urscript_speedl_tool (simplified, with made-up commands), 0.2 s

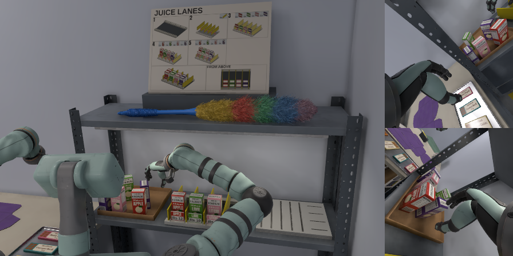R -160 531 1084, -16 93 34, -83 -31 46, 50, tips 13 8 105, 18 70 105, 3 71 105. L -486 460 967, 0 100 0, -12 0 -99, 48, tips 12 -9 104, 17 -70 105, 4 -70 105. Base. Camera 648, -1 29 96, 100 4 0

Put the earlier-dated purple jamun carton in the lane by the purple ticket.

right: speedl(in_tool([0.003, 0.053, 0.025, 0.05, -0.15, -0.68]), a=5)
right: rq_move(97)
right: set_thumb([0.000, 0.000, 0.000])
right: set_index([0.000, 0.000, 0.000])
right: set_middle([0.000, 0.000, 0.000])
left: speedl(in_tool([0.000, 0.000, 0.000, 0.00, 0.00, 0.00]), a=5)
left: rq_move(104)
left: set_thumb([0.000, 0.000, 0.000])
left: set_index([0.000, 0.000, 0.000])
left: set_middle([0.000, 0.000, 0.000])
set_base([0.000, 0.000, 0.00])
